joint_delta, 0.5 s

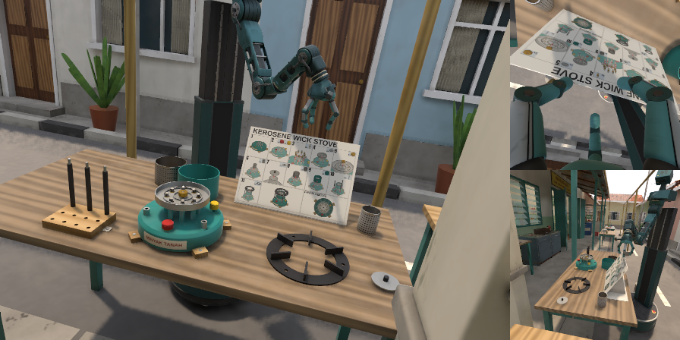R joints -8 28 105 19 -97 159, 539 101 320, -1 0 -100, -79 -61 0, 78, tips 0 -47 153, 41 24 153, -41 24 152. Torso joints 827. Base. Camera 1507 -720 595, -80 48 -36, 47 87 12

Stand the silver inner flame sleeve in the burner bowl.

R502500499502501499501t500500500i500500500m500500500 B500500610
